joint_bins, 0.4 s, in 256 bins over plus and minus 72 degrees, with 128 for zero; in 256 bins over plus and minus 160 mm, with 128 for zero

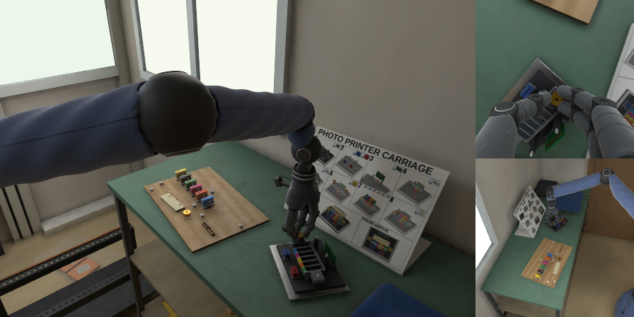R joints 63 129 -93 78 -69 21 110, -52 -1077 70, -1 1 -100, 38 -92 -1, 10, tips 0 -17 176, 15 14 177, -15 17 178. Torso joints 626. Base. Camera -692 -567 736, 79 -39 -47, -45 -89 -1

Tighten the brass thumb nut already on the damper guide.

140 128 131 126 116 119 200 0 128 128 128 128 128 128 128 128 128 128 128 128 128
